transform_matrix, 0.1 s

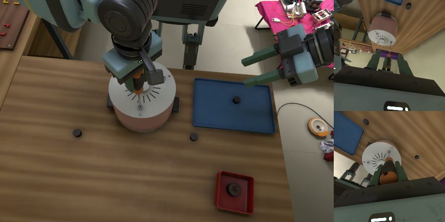R 454 -89 284, 1 0 -100, 74 -67 0, 33. L 424 166 324, 1 -71 -71, 100 1 1, 46. Base. Camera 718 -32 730, -40 4 -92, -7 100 7
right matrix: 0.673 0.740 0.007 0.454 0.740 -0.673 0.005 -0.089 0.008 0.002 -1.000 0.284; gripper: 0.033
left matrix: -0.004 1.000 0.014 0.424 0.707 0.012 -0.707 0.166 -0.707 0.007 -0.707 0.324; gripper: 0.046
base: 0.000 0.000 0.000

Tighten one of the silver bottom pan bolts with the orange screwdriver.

right matrix: 0.940 0.342 0.000 0.454 0.342 -0.940 0.003 -0.088 0.001 -0.003 -1.000 0.281; gripper: 0.000
left matrix: -0.004 1.000 0.012 0.425 0.707 0.011 -0.707 0.166 -0.707 0.006 -0.707 0.323
